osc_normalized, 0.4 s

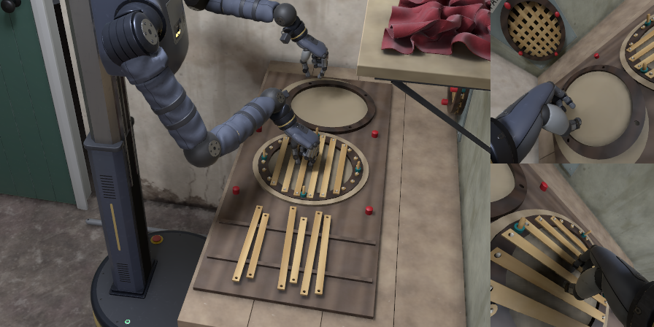R 471 22 31, -1 -14 -99, 100 -7 0, 12, tips 15 28 124, 15 65 126, 7 45 63, -10 44 56, -22 41 53. L 468 362 124, 0 0 -100, -100 6 0, 12, tips 15 -28 124, 15 -66 126, 6 -44 74, -10 -40 66, -21 -39 60. Base. Camera 541 -1525 1285, -12 76 -63, 99 15 -1

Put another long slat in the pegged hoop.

[-0.003, -0.013, 0.057, 0.000, 0.000, 0.000, 0.69, 0.000, -0.009, 0.001, 0.000, 0.000, 0.000, 0.000, 0.000, 0.000, 0.000, 0.000, 0.000, 0.000, 0.000, 0.000, 0.000, 0.000, 0.000, 0.000, 0.000, 0.000, 0.75, 0.000, 0.000, 0.000, 0.000, 0.000, 0.000, 0.000, 0.000, 0.000, 0.000, 0.000, 0.000, 0.000, 0.000, 0.000, 0.000, 0.000, 0.000]
